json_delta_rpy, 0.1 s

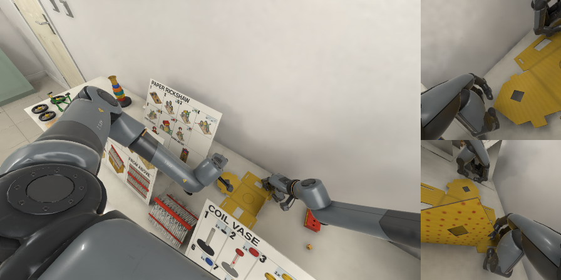R 525 -28 0, -3 2 -100, 64 77 0, 8, tips 17 30 107, 26 64 109, 6 44 75, -13 40 67. L 494 212 26, 4 21 -98, -100 0 -4, 7, tips 19 -30 107, 25 -63 109, 6 -44 75, -13 -40 66. Base. Head 29 49. Camera 116 37 708, 58 32 -75, 48 -88 0

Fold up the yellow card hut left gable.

{"right": {"grip": 0.12}, "left": {"position": {"x": 0.5, "y": 1.6, "z": -3.4}, "grip": 0.09, "thumb": {"thumb_x": -0.4, "thumb_y": 0.9, "thumb_z": 0.0}, "index": {"index_x": -0.1, "index_y": -1.0, "index_z": 0.0}}}
